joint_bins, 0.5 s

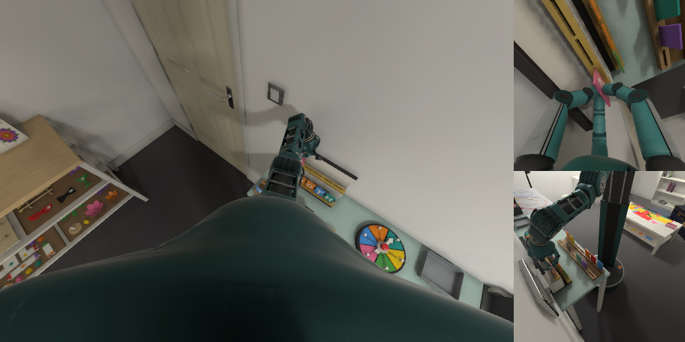R joints 13 44 42 -40 -81 -94, 590 -183 974, 2 1 -100, 6 100 1, 4, tips 0 -8 152, 12 7 153, -8 4 152. Torso joints 842. Base. Camera 93 6 1717, 46 4 -89, 9 -100 0

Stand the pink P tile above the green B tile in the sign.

128 128 129 128 128 128 27 128 122 129 131 130 128 124 130 128 128 128 128 128
